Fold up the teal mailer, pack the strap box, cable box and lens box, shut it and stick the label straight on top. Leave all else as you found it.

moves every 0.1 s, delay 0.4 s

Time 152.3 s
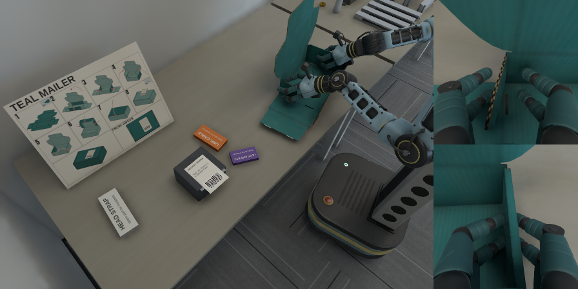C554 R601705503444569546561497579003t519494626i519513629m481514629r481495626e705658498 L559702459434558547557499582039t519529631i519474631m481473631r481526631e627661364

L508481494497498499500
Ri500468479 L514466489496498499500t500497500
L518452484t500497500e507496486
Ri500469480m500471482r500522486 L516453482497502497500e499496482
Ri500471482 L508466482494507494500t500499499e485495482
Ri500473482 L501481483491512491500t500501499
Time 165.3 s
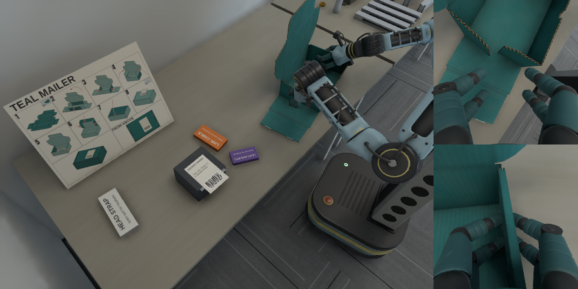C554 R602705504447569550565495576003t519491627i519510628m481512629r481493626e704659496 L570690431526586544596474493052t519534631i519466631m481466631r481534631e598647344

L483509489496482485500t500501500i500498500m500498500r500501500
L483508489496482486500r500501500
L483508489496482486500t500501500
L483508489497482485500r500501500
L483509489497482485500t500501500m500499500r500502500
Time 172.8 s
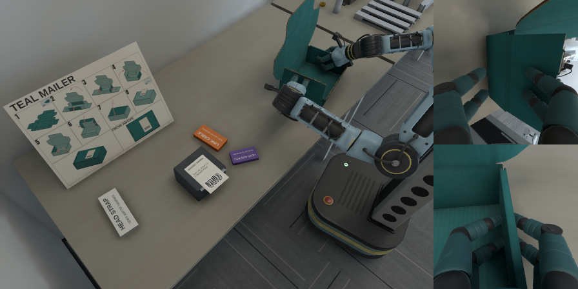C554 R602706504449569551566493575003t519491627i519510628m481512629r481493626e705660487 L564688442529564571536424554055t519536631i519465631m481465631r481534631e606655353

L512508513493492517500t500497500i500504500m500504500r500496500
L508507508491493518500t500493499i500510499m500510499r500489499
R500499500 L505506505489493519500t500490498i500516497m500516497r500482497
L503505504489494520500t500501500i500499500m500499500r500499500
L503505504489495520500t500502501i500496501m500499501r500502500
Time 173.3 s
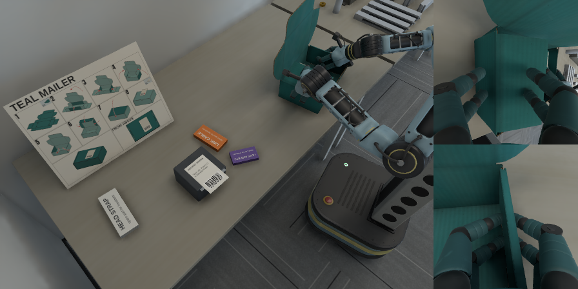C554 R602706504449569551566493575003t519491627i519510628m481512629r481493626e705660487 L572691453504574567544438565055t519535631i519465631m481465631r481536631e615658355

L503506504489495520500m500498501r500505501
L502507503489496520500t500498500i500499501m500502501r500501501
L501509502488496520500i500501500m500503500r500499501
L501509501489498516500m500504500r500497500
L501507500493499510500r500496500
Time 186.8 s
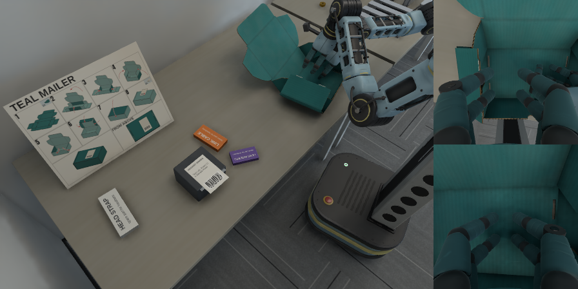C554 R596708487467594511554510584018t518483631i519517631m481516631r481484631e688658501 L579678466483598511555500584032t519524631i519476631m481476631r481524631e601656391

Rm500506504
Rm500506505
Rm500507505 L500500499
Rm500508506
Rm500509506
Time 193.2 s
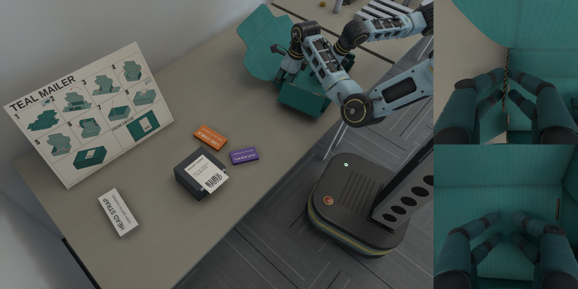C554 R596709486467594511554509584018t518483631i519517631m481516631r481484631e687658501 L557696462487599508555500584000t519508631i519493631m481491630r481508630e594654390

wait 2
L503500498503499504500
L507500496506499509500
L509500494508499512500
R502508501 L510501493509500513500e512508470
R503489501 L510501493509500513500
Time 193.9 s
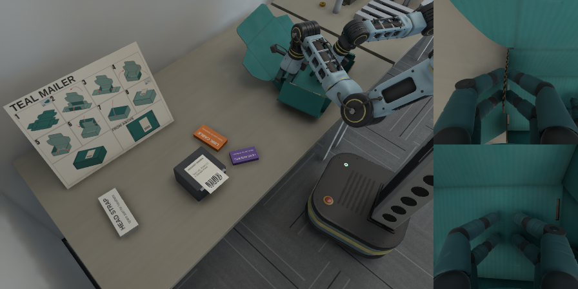C554 R596709486467594511554509584018t518483631i519517631m481516631r481484631e687658501 L557696463487599508555500583000t519507630i519494630m481493630r481505629e595654389

R503466501 L510502493509500513500
R502445501e497495510 L511502493509499513500
R503436500i500501500m500492498r500499500e491494511 L512503493509499514500
R505438503498500501500m500483496 L511504493509500514500
R508446508496500501500t500498500i500501500m500505498r500498500 L511504493509500514500
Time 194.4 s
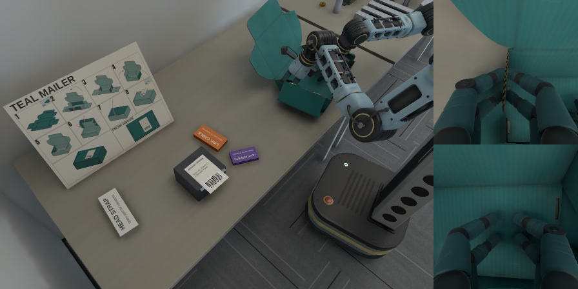C554 R596705487467594511554509584018t518483631i519517631m481532635r481484631e688658501 L560696460469593521555500584000t519506630i519494630m481493630r481505629e600658377

R511460514492499502500t500497500i500503500m500492497r500497500 L510505494509500513500
R515475518488499504500t500494500i500506500m500497498r500494500 L510506494509500513500
R518486521485499505500m500493498 L510506494509500514500
R519490524485499505500t500495500i500506500m500500499r500494500 L510507494508500514500e513498481
R520492525485498505500 L510508494508500514500
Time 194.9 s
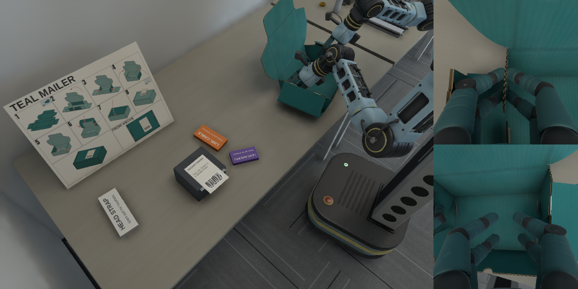C554 R598681489465593507554515583021t518481631i519518631m481530633r481482631e686655506 L564697458451581532554500584000t519506630i519494630m481493630r481505629e607659365

R520493525485498505500t500495500i500506500m500505500r500494500 L509509494509500513500
R520495524484498505500m500504500e533489509 L509510494509500513500e523501487
R519495524484498505500t500495500i500505500m500505500r500495500 L508510494508500513500e528502491
R518499524484498505500t500496500i500504500m500504500r500496500 L506508496506500509500e523502495
R517503523484499506500t500495500i500505500m500505500r500495500
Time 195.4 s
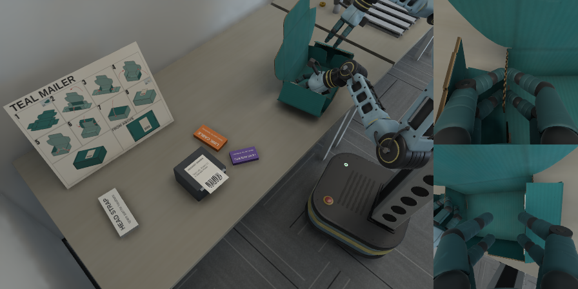C554 R606676498458589485550537578036t518474631i519526631m481526631r481474631e701653510 L567699456436565541554500584000t519506630i519494630m481493630r481505629e613658357

R517511523483498507500
R516519523481498509500t500496500i500504500m500504500r500496500 L501504498500500501500
R515526522480498510500r500497500
R514531521480498510500t500497500i500504500m500504500r500496500
R514533521480498510500
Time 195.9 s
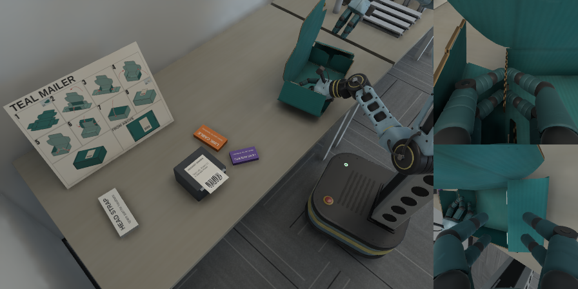C554 R614676508451579462543559568049t518467631i519532631m481532631r481468631e713649511 L569701455429554546555500584000t519506630i519494630m481493630r481505629e621659355

R513533519481498510500t500498500
R509523513487498507500 Li500531477m500531478
hold
L500503498
hold
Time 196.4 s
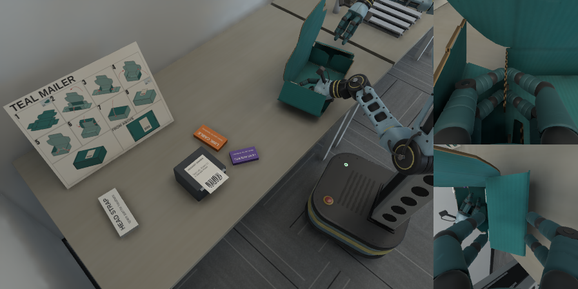C554 R620688517443555439530583547057t518463631i519537631m481536631r481464631e713651507 L569701455429553547555500584000t519506630i519494630m481493630r481506629e621659355

hold
hold
hold
R500499498
hold
hold
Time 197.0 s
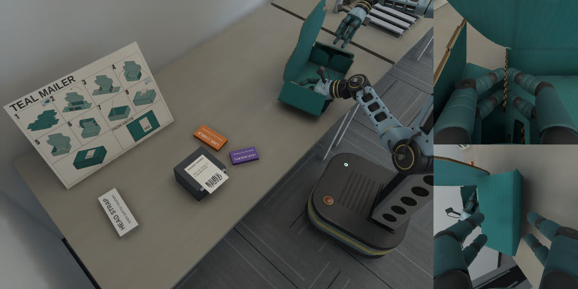C554 R621691519442550436527586543058t518463631i519537631m481537631r481463631e711652507 L570701455429553547555500584000t519506630i519494630m481493630r481506629e621659355

R500500498
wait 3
R492504492501500499500
R484508486503500498500
R479510481504500498500 Lt500478487i500532476r500472481
R479508480507501497500t500501500i500499500m500499500r500501500
R484503481511503497500t500504500i500493500m500493500r500507500
R488498483516506496500t500503500i500497500m500497500r500503500
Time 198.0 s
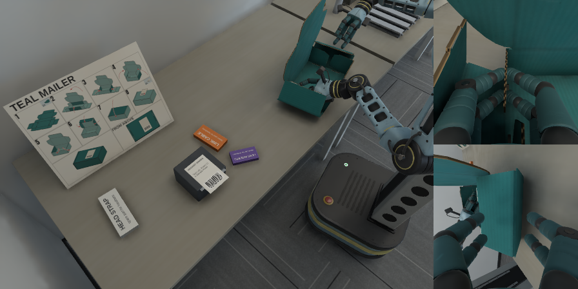C554 R619692517442551436528586543058t518463631i519537631m481537631r481463631e710653506 L570701455429553547555500584000t519506630i519494630m481493630r481506629e621659355

R491494484519508497500t500504499i500494499m500494499r500506499
R492493484520508497500t500501500i500501500m500500501r500499500
R492493484520508497500i500501500m500501500r500499500
R492495484520507497500
R492496484521507498500
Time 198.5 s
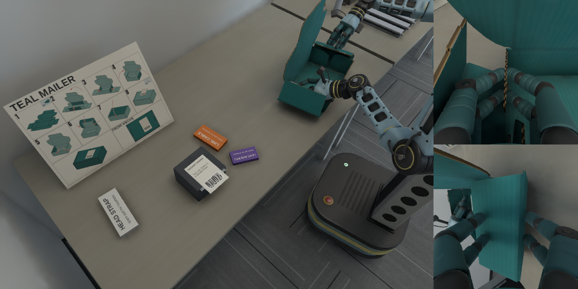C554 R612695510443563447534577554051t518466631i519533631m481534631r481467631e711654504 L570701455429553547555500584000t519506630i519494630m481493630r481506629e621659355

R492497484521506498500m500498500
R492499485521506499500
R492500487522506499500t500501500i500499500m500499500r500501500
R494502490522506500500t500505499i500494499m500493499r500507499
R496504493522505500500t500508498i500488498m500487498r500512498
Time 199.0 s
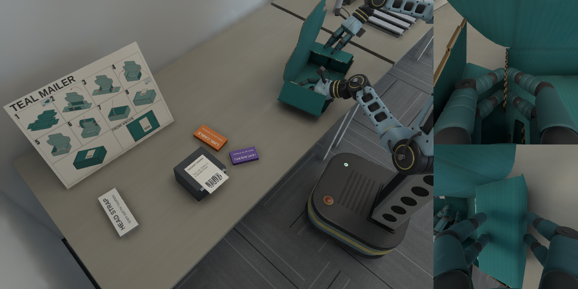C554 R608693504442578476544555571051t518466631i519533631m481535631r481466631e714654500 L570701455429553547555500584000t519506630i519494630m481493630r481506629e621659355

R498507496522504500500t500511498i500483497m500481497r500518497
R498508497521502499500t500509498i500485497m500483497r500515497
R499507498515501498500t500496502i500506502m500501501r500494502
Rt500493502i500512503r500488503
Ri500513503m500505502r500485503
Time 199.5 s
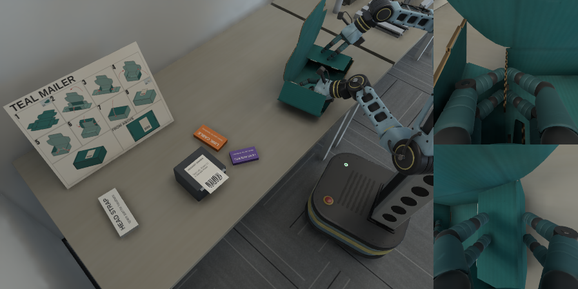C554 R606694501442581506551530580038t518472630i519526630m481530630r481473630e713657492 L570701455429553547555500584000t519506630i519494630m481493630r481506629e621659355

Ri500507501m500503501r500494501
Ri500501500r500500499
hold
Rm500499500
Rm500498500
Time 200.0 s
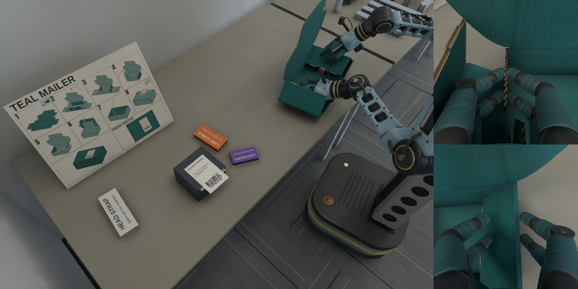C554 R605696501443580521553516583043t518471631i519530631m481531632r481469632e712658489 L570701454429553547555500584000t519506630i519494630m481493630r481506629e621659355

R500501500m500497499r500502500
hold
Rm500497499
Rm500497499
Rm500496500
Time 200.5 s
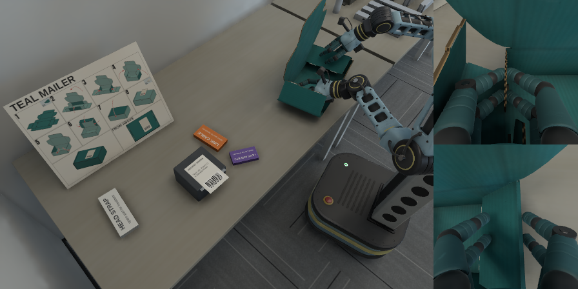C554 R605696501444580520553516583044t518471631i519530631m481532632r481470631e712658489 L570701454429553547555500584000t519506630i519494630m481493630r481506629e621659355

hold
Rm500496500r500502500
R500502500503500500500t500502500i500496500r500503500
R499504500507501500500t500506499i500491498m500491498r500509499
R499506501510501500500t500509498i500486497m500486497r500514497
R499507502510501501500t500509497i500485496m500485496r500516496
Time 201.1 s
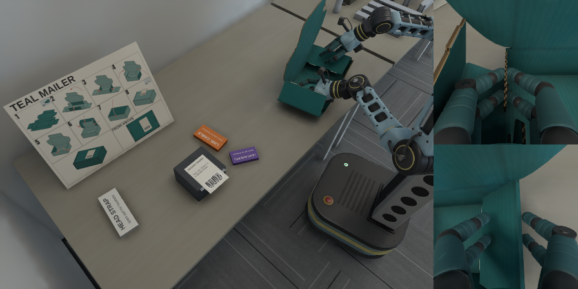C554 R605696501444580520553516584043t518471631i519530631m481531631r481470631e712658489 L570701454429553547555500584000t519506630i519494630m481493630r481506629e621659355

R498507503508500502500t500504499i500492498m500491498r500509498
R498507503506500503500t500503499i500493498m500492498r500507498 Li501532475r501471480
R497507504505500504500t500499500i500497499m500497499r500502499
R496508506503501506500t500501500i500495499m500494499r500505499
R496510506503500506500t500501500i500495499m500494499r500505499
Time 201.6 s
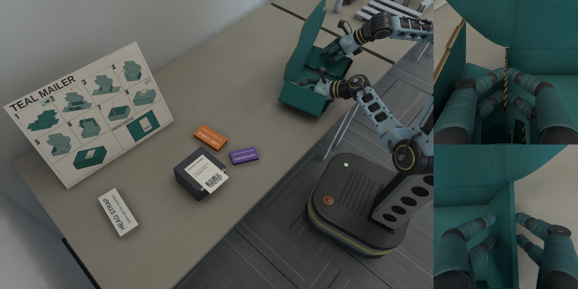C554 R605698502444577530554506584022t518480629i519519629m481521629r481481629e712659486 L570701454429553547555500584000t519506630i519494630m481493630r481506629e621659355

R495510505504500504500
R495511503505500501500i500496499
R495512502506500499500
R495511502505500499500
hold
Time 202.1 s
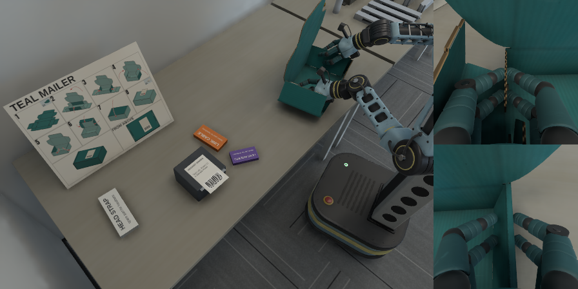C554 R604701504438571535553505584019t518482629i519516628m481518629r481481629e714658485 L570701454429553547555500584000t519506630i519494630m481493630r481506629e621659355

hold
hold
hold
hold
hold
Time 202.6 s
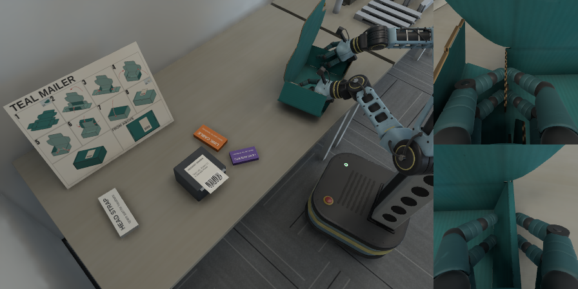C554 R602703504439569539554500584020t518482629i519518629m481518629r481480629e712659483 L570701454429553547555500584000t518506630i519494630m481494630r481506629e621659355

hold
Lt499479488i501532475m501531478r501471479
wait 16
R498503503501499500500t500503499i500492497m500492497r500511497
R497500504501498500500t500504499i500489496m500489496r500513496
Rt500510496i500479491m500480491r500523491
R499501504i500479491m500480491r500523490
Rt500507497i500479490m500480490r500525489
Rt500508496i500477487m500477488r500528486
Ri500477488
R501501502i500478488m500478489
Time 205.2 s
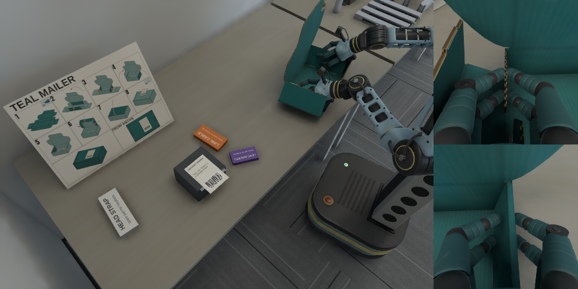C554 R602703505438569538552500585011t518488626i519515628m481516628r481480629e712659485 L570701454429553546554500584000t518506630i519494630m481494630r481506629e621659355

Re500499506
Rm500479489
R501501502t500508497
Ri500479489
hold
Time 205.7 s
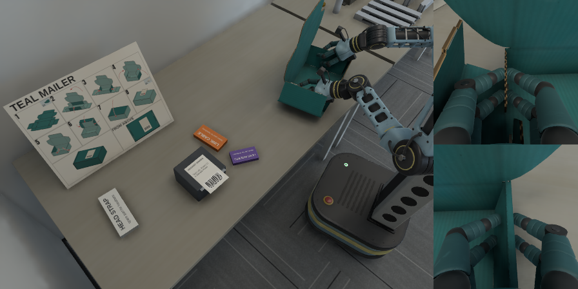C554 R602703506438569538552500585010t518488626i519514628m481514628r481481629e712659485 L570701454429553547554500584000t518506630i519494630m481494630r481506629e621659355

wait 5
Lm501530479r501470478
Rr500528486
Rt500507497i500481490m500482491r500526488
Rt500506498i500483492m500483492r500525489
R500501501t500501500i500490496m500490496r500518494
Rt500498501i500495498m500495498r500513496
Rt500499500i500497499m500497499r500507498
R500501501t500501500i500499500m500499500r500501500
R500502501t500500499i500501500m500501500r500499500
R500504501
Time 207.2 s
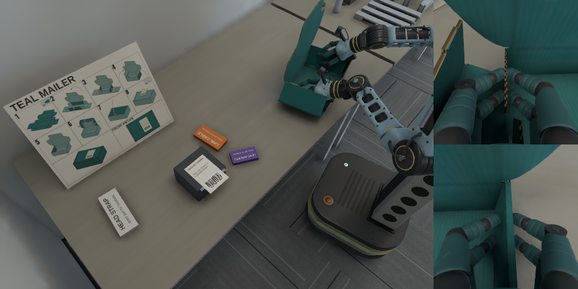C554 R602703506438569538552501585011t518487627i519514628m481514628r481480629e712659486 L570701454429553547555500584000t518506630i519494630m481494630r481506629e621659355

R500506501
R500507501
R500507501t500501500i500499499r500503499
R500508501
R500508501m500499499r500504499
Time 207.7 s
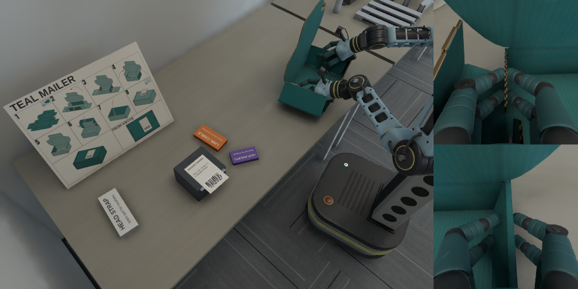C554 R602703506438569538552500585015t518485627i519516628m481516628r481476629e712659486 L570701454429553547555500584000t518506630i519494630m481494630r481506629e621659355

hold
Rm500498499r500504499
Ri500498499
Ri500497499r500505499
Rt500502500
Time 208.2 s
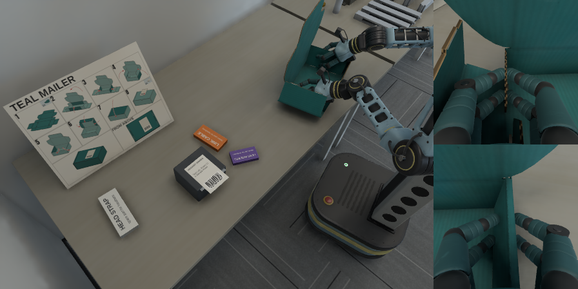C554 R602704505439570538552500585015t518485627i519517628m481517628r481477629e711659486 L570701454429553547555500584000t518506630i519494630m481494630r481506629e621659355

Rm500497499
Rr500505499
Rt500494504i500503503m500503503r500501502
Rt500498503i500497501m500497501r500506500
R500504503t500504500i500490498m500489498r500513497
R500503503t500513495i500479491m500479491r500523491
R500502503t500509496i500484493m500484493r500518493
R500501502t500508496i500482491m500481491r500520492
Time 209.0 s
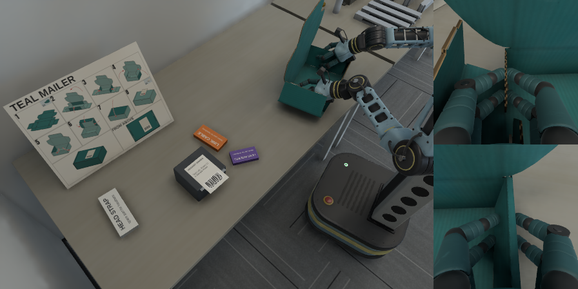C554 R602705505439570538552500585019t518483629i519518629m481518629r481477630e711659486 L570701454429553547555500584000t518506630i519494630m481494630r481506629e621659355

Rt500510495i500479489m500479489r500522490
R500500501t500514493i500474485m500473485r500528486
Rt500514493i500473484m500472484r500528485
R500500501
hold
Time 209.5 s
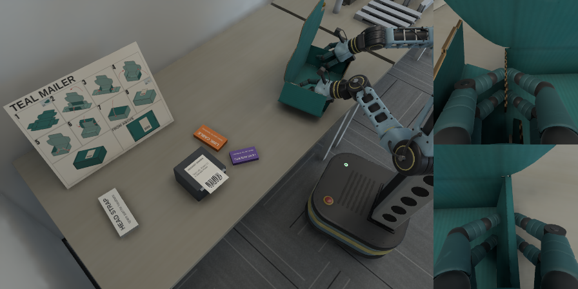C554 R602705505440571538553499585011t518487628i519514629m481514629r481482629e711659485 L570701454429553547555499584000t518506630i519494630m481494630r481506629e621659355

hold
R500501501
hold
R500502501
R500503501 Lt500480489r500469477
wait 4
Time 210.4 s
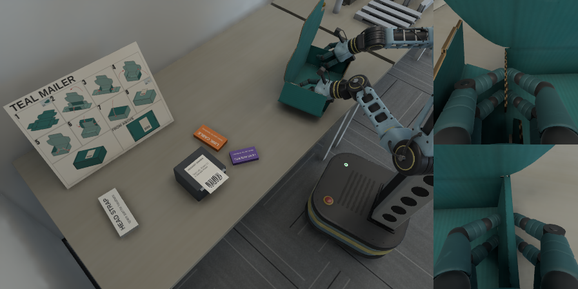C554 R602705506441571539554498584008t518488627i519513628m481513629r481484629e711660485 L570701454429553547555499584000t519506630i519494630m481494630r481506629e621659355

hold
R500502501 L499502500498500499500
L498502501498500497500e504501503
R500501501 L498502501497500496500
Rt500511495i500476486m500475485r500524487 L498502502497500496500
R500500501t500509496i500479489m500478488r500521490
Rt500506498i500485493m500484493r500515494 L498502501
Rt500502499i500495498m500494498r500505498
R500499500t500500499i500500499m500500499r500500499
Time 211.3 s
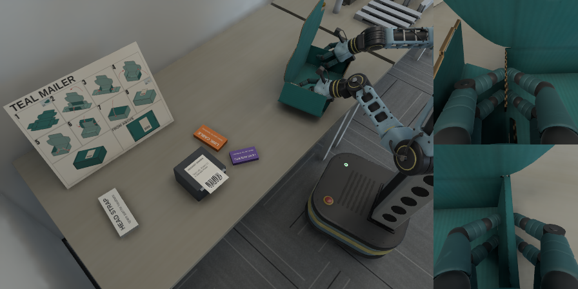C554 R602705506441571539554498584008t518488628i519513628m481513629r481484629e711659485 L570701454431556545554499584000t519506630i519494629m481494630r481506629e622659355

Rt500500499i500499499m500500499r500501499
R500499501i500498499
Rt500501500
Rt500495503i500501501m500500501r500501501
Rt500498502i500496499m500495499r500506499
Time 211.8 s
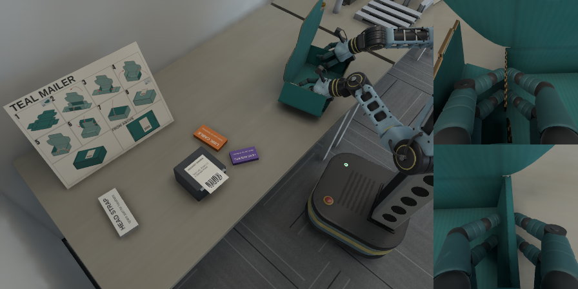C554 R602705506440570539553499585013t518487628i519516629m481516629r481481629e711659485 L569701455431556545555499584000t519506630i519494629m481494630r481506629e622659356

R500500501500499501500t500503500i500489497m500489497r500512497
Rt500513495i500478490m500478490r500523490
Rt500519490i500469482m500469482r500532482
Rt500515492m500470482r500527484
Rm500471482r500519489
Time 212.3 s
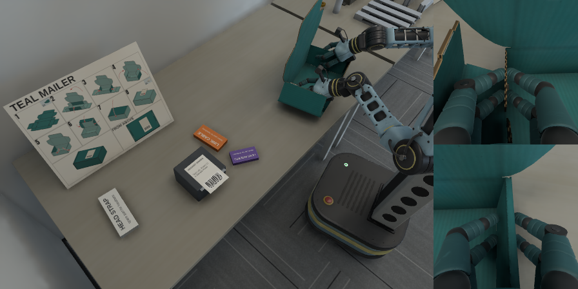C554 R602704506439569538553499585014t518485629i519515629m481515629r481483630e712659485 L569701455431556545555499584000t519506630i519494629m481494630r481506629e622659356

Rt500511494
hold
Ri500473483
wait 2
Rt500508497i500479488m500478487r500513494
R500501499t500505498i500483491m500482490r500509496
Rt500503499i500485493m500484492r500505498
Rt500502499i500488494m500487493r500503498 Li500532477r500469476
R499503499t500501500i500489495m500488494r500502499
R499505499t501500500i500490495m500489495r500501500
R499506499
R499507499i500491496m500490495r500500501
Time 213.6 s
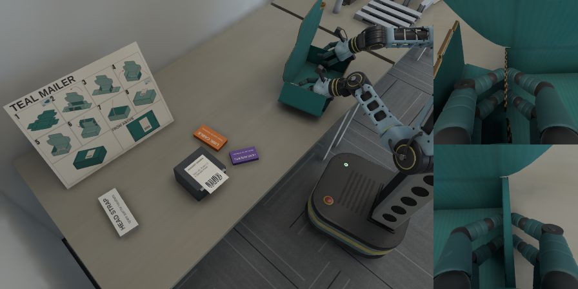C554 R602704506440570539554499584004t518490627i519511628m481512629r481491627e711659485 L569701455431556545554499584000t519506630i519494629m481494630r481506629e622659356

R499509499
R499510499i500493497m500492497r500504498
R499512499t499500500r500504498
R499513499m500492497r500503498
hold
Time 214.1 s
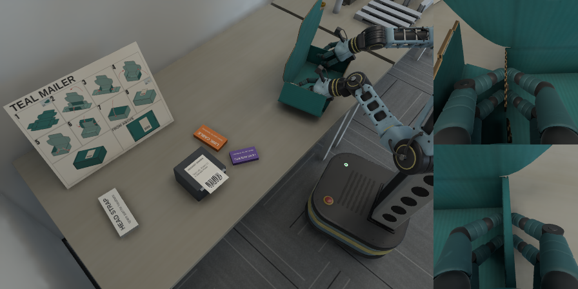C554 R602705506440570539554499584006t519490628i519512628m481512629r481490628e711659485 L569701455431556545555500584000t519506630i519494629m481494630r481506629e622659356

hold
Ri500492497
hold
Rr500501499
hold
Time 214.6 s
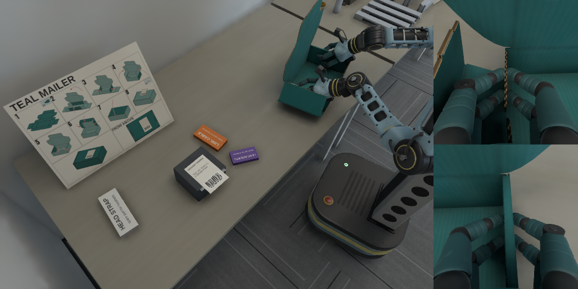C554 R602705506441571538553499584007t518490628i519513629m481513629r481491627e710659485 L569701454431556545555500584000t519506630i519494629m481494630r481506629e622659356

hold
hold
hold
R499510500
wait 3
R499510499t500498501i500494498m500493498r500500501
Ri500495499m500494498r500499501
R498510499t500497501i500496499m500495498r500498501
Rt500496502i500499500m500498500r500496502
Rt500492502i500505501m500504501r500490503
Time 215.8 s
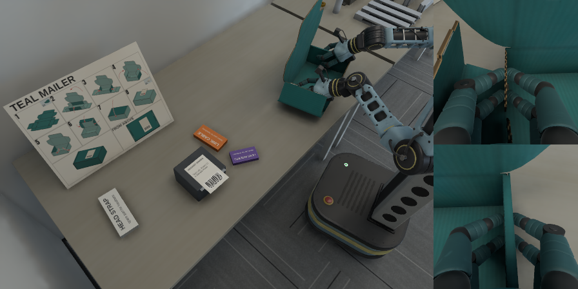C554 R602705506442572538553499585008t518489628i519513629m481514629r481491627e710660485 L569701454431556545555500584000t519506630i519494629m481494630r481506629e622659356

R498510500t500492502i500506501m500506501r500490503 Lr500468475
Ri500506501m500505501r500492502
Rm500503501
Rt500497500i500505501m500504500r500496500 L499503501
Ri500502500m500504500
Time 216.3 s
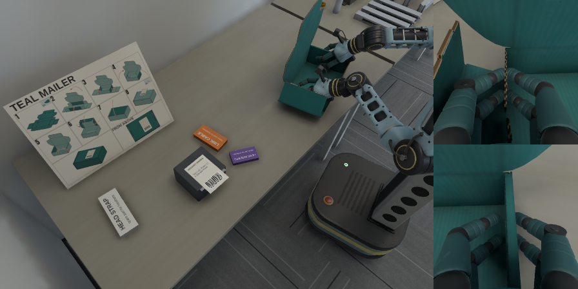C554 R602706505441572537553499585022t518481630i519519630m481519631r481483630e710660485 L569701454431556545554499584000t519506630i519494629m481493630r481506629e622659356

Ri500501500m500502500
Rm500499500
R501505503
hold
hold
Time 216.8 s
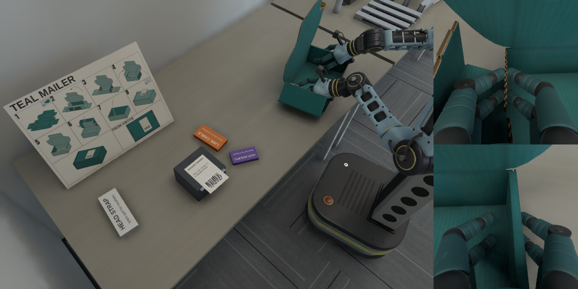C554 R601707504441571538553499585031t518477631i519524631m481524631r481477631e710660484 L569701454431556545555499584000t519506630i519494629m481493630r481506629e622659356

R501506503
R501507504
R502508504
R502508505
R502509505
R502510506
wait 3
R502505506t500501500i500499500m500498500r500501500
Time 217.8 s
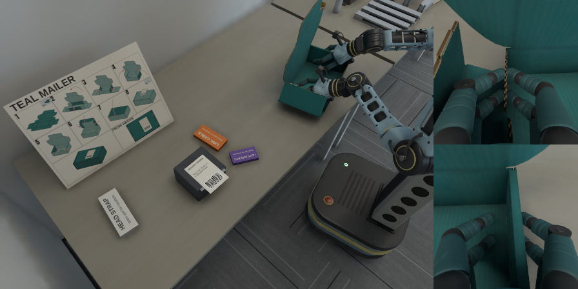C554 R602707504441571538553498585031t518477631i519524631m481523631r481477631e710660484 L569701454431556546555499584000t519506630i519494629m481493630r481506629e622659356

R502501506t501500500m500499500 Lt499480490i501531478m501531478
R502498506t500504499i500494498m500494498r500506498
R501495504t501500500i500499500m500499500r500501500
R501493503t500503499i500495499m500494498r500505499e508496507
R501491502t500500501i500501501m500501501r500498501
R501493501t500502500i500496500m500496499r500503500
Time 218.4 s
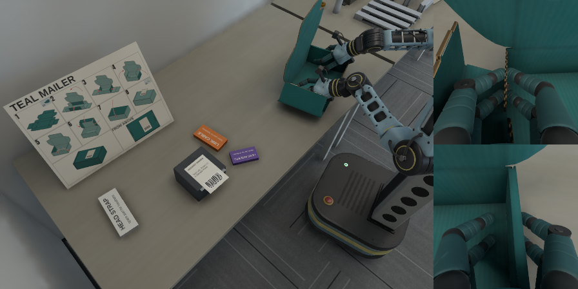C554 R602707505442572539554498584030t519477631i519523631m481522631r481478631e710660484 L569701455431556546555499584000t518506630i519494629m481493630r481506629e622659356

Rt500506499i500491498m500491498r500508498
Rt500510497i500486495m500485495r500514495
Rr500512496
Rt500496502i500505502m500504502r500494503
Rt500496502i500501501m500500501r500495503
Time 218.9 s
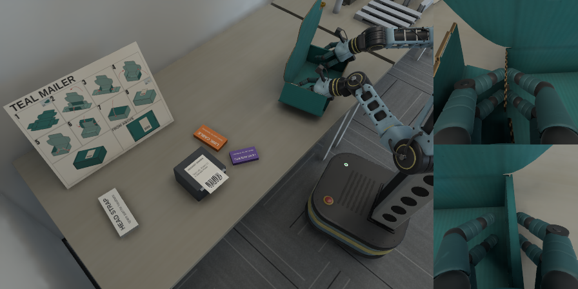C554 R602704506439569538553499585023t519480631i519519631m481519631r481481630e712659485 L570701455431556546555500584000t518506631i519494629m481493630r481506629e622659356

Rt500500501i500495499m500495499r500500501
Rt500505498i500491497m500491497r500506498
Rt500507497i500488495m500487495r500510496
Ri500488495
Rm500489495r500506497
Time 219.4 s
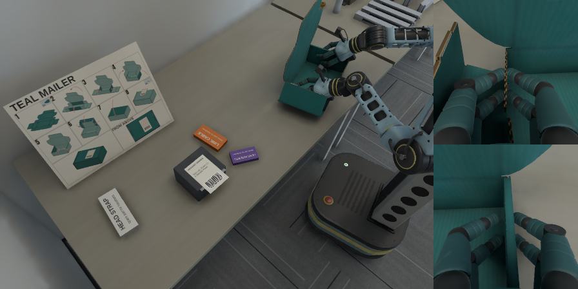C554 R602704506439569538552500585017t519484630i519516631m481517631r481486630e712659486 L569701455431556545555500584000t518506631i519494629m481493630r481506629e622659356

hold
hold
Ri500490496
hold
hold
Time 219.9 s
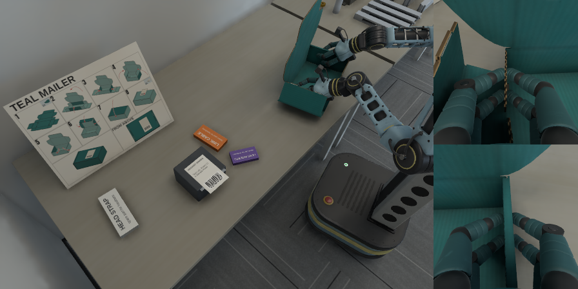C554 R602704506439569538553499585006t519490628i519513629m481513630r481492628e712659486 L569701455431556545555500584000t518506631i519494629m481493630r481506629e622659356

R499501498
hold
R499503498
R499505498
R499507498
R499509498
R500510499
R500512499
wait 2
R499511499
hold
